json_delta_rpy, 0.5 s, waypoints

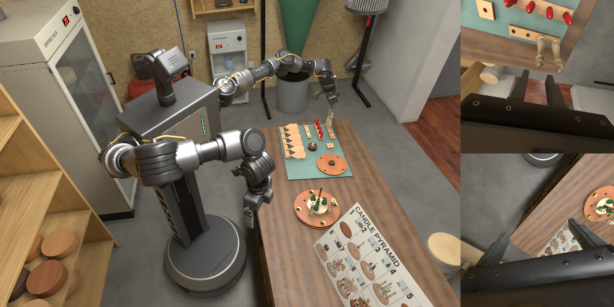R 521 -44 421, 0 0 -100, -26 97 0, 110. L 299 899 179, 24 24 -94, -71 71 0, 32. Base. Camera 867 -446 1219, -53 47 -71, 72 69 -8

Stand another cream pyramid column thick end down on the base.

{"right": {"position": {"x": -0.6, "y": -0.8, "z": 0.3}}, "left": {"position": {"x": 0.2, "y": 1.0, "z": -53.4}, "rotation": {"roll": 0.1, "pitch": 0.0, "yaw": 0.1}}}
